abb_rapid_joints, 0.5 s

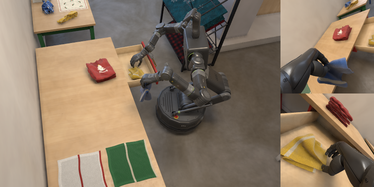R joints 60 38 -73 113 23 -65 54, 509 -67 697, 12 4 -99, 92 37 13, 36, tips 15 21 124, 21 72 125, 4 73 125, -13 74 121, -28 76 109. L joints 104 91 -62 108 99 -75 3, 445 430 1022, 13 -4 -99, -95 29 -14, 0, tips 14 -44 122, 16 -59 125, 4 -59 126, -12 -53 122, -28 -54 110. Torso joints 171. Base. Camera 563 1588 2383, -4 -62 -78, -100 0 6
T_ROB_R: MoveAbsJ [60.1,37.5,-72.8,113.0,23.1,-64.8,54.3], vmax, fine, tool0;
T_ROB_R: g_MoveTo 36.3;
T_ROB_R: Set_thumb [14.8,21.1,124.0];
T_ROB_R: Set_index [20.9,72.2,125.3];
T_ROB_R: Set_middle [4.2,72.7,125.3];
T_ROB_R: Set_ring [-12.9,73.7,121.4];
T_ROB_R: Set_little [-28.1,75.6,109.4];
T_ROB_L: MoveAbsJ [103.7,91.3,-62.2,108.4,98.7,-74.6,2.7], vmax, fine, tool0;
T_ROB_L: g_MoveTo 0.0;
T_ROB_L: Set_thumb [14.3,-44.1,121.5];
T_ROB_L: Set_index [16.0,-59.2,125.5];
T_ROB_L: Set_middle [3.5,-58.6,125.9];
T_ROB_L: Set_ring [-12.3,-52.6,122.2];
T_ROB_L: Set_little [-27.7,-53.6,109.6];
Set_torso [171.2];
Set_base [0.0,0.0,0.0];

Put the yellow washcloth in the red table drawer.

T_ROB_R: MoveAbsJ [58.7,37.1,-73.2,111.5,21.5,-63.3,54.4], vmax, fine, tool0;
T_ROB_R: g_MoveTo 36.7;
T_ROB_R: Set_thumb [14.9,21.0,124.0];
T_ROB_R: Set_index [20.9,73.1,125.2];
T_ROB_R: Set_middle [4.2,72.6,125.3];
T_ROB_R: Set_ring [-12.9,74.4,121.5];
T_ROB_R: Set_little [-27.9,76.2,109.4];
T_ROB_L: Set_thumb [19.8,-72.9,105.3];
T_ROB_L: Set_index [19.6,-37.1,116.4];
T_ROB_L: Set_middle [4.6,-45.8,119.9];
T_ROB_L: Set_ring [-12.2,-51.8,121.9];
T_ROB_L: Set_little [-27.6,-53.5,109.6];
Set_base [0.0,0.1,0.0];
